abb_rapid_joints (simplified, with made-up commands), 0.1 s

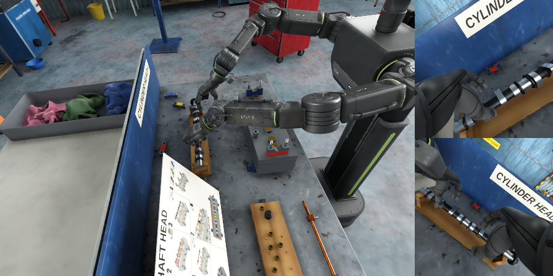R joints 102 18 -110 73 78 -49 63, 664 -22 165, -2 16 -99, 100 8 -1, 44, tips 12 11 104, 20 68 105, 6 68 105, -8 34 56, -18 33 50. L joints 94 20 -113 55 89 -39 47, 724 113 112, 0 -21 -98, -100 -1 0, 44, tips 13 -11 105, 20 -68 105, 6 -67 105, -9 -33 56, -18 -32 50. Torso joints 701. Base. Camera 672 728 773, 1 -68 -73, -99 8 -9
T_ROB_R: MoveAbsJ [101.7,17.7,-109.9,72.9,77.9,-49.1,63.3], v10, fine, tool0;
T_ROB_R: g_MoveTo 44.2;
T_ROB_R: Set_thumb [12.4,11.1,104.2];
T_ROB_R: Set_index [19.8,67.7,105.0];
T_ROB_R: Set_middle [5.8,68.2,105.2];
T_ROB_R: Set_ring [-8.2,33.8,55.5];
T_ROB_R: Set_little [-17.8,32.8,50.0];
T_ROB_L: MoveAbsJ [94.4,19.5,-113.1,54.6,89.2,-38.9,46.5], v10, fine, tool0;
T_ROB_L: g_MoveTo 44.3;
T_ROB_L: Set_thumb [12.7,-10.7,104.8];
T_ROB_L: Set_index [20.3,-67.8,105.3];
T_ROB_L: Set_middle [5.5,-67.4,104.9];
T_ROB_L: Set_ring [-8.6,-33.4,55.6];
T_ROB_L: Set_little [-17.6,-32.5,49.8];
Set_torso [700.9];
Set_base [0.0,0.0,0.0];

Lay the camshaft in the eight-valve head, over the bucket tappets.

T_ROB_R: MoveAbsJ [94.4,14.4,-108.0,54.2,83.9,-43.9,50.8], v800, fine, tool0;
T_ROB_R: g_MoveTo 44.0;
T_ROB_R: Set_thumb [12.6,10.5,103.8];
T_ROB_R: Set_index [19.8,67.1,105.0];
T_ROB_R: Set_ring [-8.2,33.9,55.0];
T_ROB_R: Set_little [-17.4,32.6,50.0];
T_ROB_L: MoveAbsJ [94.5,19.6,-113.1,54.8,89.1,-39.0,46.6], v10, fine, tool0;
T_ROB_L: Set_thumb [12.8,-10.6,104.8];
T_ROB_L: Set_index [20.3,-67.9,105.3];
T_ROB_L: Set_ring [-8.7,-33.4,55.5];
T_ROB_L: Set_little [-17.3,-32.4,49.8];
Set_torso [699.9];
Set_base [0.0,-0.1,0.0];
